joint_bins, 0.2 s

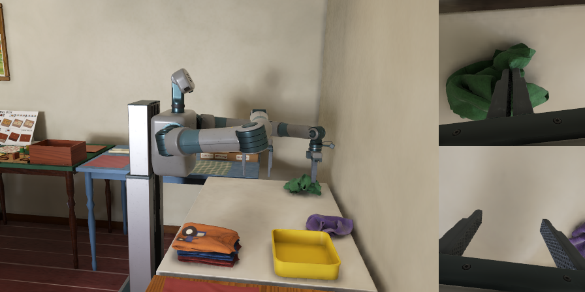R joints 102 35 -85 127 -76 93 3, 450 -122 982, 0 0 -100, 100 0 0, 101. L joints 85 26 -81 68 83 -94 46, 748 203 862, 0 0 -100, 8 -100 0, 4. Torso joints 622. Base. Camera 480 -1740 1472, -12 97 -22, 99 13 2

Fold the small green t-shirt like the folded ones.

128 128 128 128 127 128 128 201 137 128 129 136 134 120 130 5 129 128 128 128
